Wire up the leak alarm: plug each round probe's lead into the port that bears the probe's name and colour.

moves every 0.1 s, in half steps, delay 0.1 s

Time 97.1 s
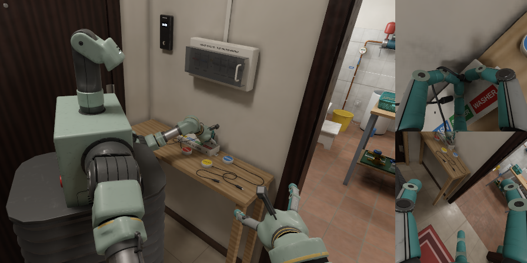C526 R553605362514546587599492488142t500418647i571541647m429541647e496623288 L533673575555566551558514420007t500516633i507494630m495492630e441656518

hold
hold
hold
L493512500t500486491i489509491m509510491
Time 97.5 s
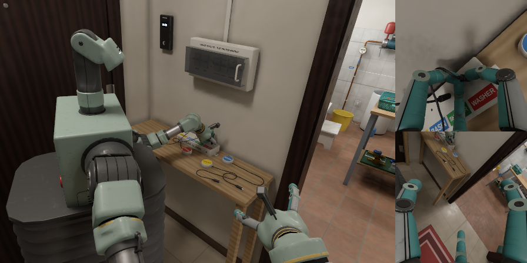C526 R553606362514546587599492488142t500418647i571541647m429541647e496623288 L533673575553570549559511420007t500516633i507494630m495492630e442655519

L493514500498500503500t500480486i483512484m515513483
L493518500493500502500t500479485i482513483m516514482
L492522501490500503500
L490524500495500504500i481513482
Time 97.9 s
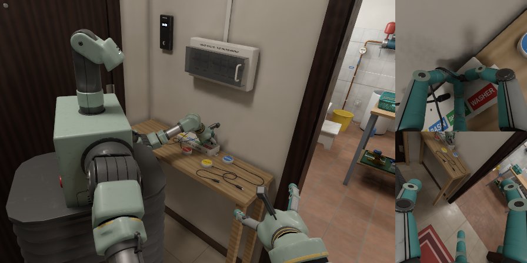C526 R553606362514546587599492488142t500418647i571541647m429541647e496623288 L533673574553570548559510420007t500515633i508494630m495492630e442655519

L490528500501500506500
L493528500503500512500
L494528501501500516500
L494530501495500514500
